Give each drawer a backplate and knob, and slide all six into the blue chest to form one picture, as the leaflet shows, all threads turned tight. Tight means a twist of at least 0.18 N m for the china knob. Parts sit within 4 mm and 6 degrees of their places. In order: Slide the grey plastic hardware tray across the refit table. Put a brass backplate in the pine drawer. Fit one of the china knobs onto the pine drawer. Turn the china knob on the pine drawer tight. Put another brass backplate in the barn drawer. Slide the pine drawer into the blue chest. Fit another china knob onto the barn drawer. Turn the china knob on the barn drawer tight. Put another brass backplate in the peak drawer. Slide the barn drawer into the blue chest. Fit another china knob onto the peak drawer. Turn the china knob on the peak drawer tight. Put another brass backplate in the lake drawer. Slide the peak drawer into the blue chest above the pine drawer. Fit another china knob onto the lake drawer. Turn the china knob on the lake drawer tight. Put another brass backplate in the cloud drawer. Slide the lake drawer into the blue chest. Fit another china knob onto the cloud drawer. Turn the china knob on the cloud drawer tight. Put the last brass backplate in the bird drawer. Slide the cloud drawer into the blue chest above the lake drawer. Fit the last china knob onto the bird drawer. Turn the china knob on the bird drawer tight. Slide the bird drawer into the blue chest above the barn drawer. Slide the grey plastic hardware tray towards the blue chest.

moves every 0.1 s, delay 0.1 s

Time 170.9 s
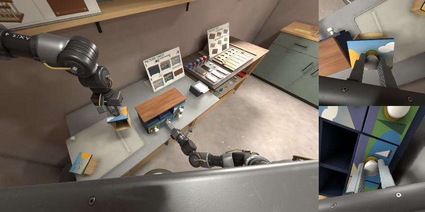C554 R513673340444500583544584530026e595632266 L445611321500600499400500491026e391517307

R500499499496500507500 L523478521501436500500e524483504
R500499499490500516500 L525479521500436500500e529482504
R500500500481500528500 L527480521500436500500e530487506
R500500499475500537500 L529482521500436500500e532489506
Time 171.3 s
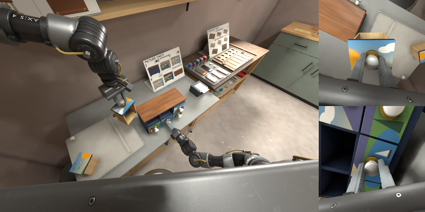C554 R513673340444500583537589525027e595632265 L454602330500600500442500418026e401511309

R500500499476500535500 L531484522501436500500e535489506
R499500499482500527500 L534486522501435500500e539492506
R500499500490500515500 L538489522501435500500e543494506
L542493522501436500500e546501507
